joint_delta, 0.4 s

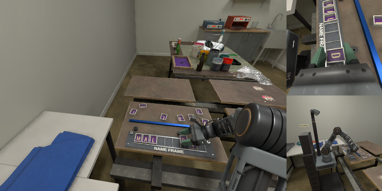R joints 19 26 118 -126 -72 -145, 431 22 53, -1 82 -58, 100 1 0, 52. Torso joints 386. Base. Head 9 37. Camera 26 179 628, 78 12 -61, 15 -99 0

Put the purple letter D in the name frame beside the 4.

R513498509492504490497 B500500500 E499500
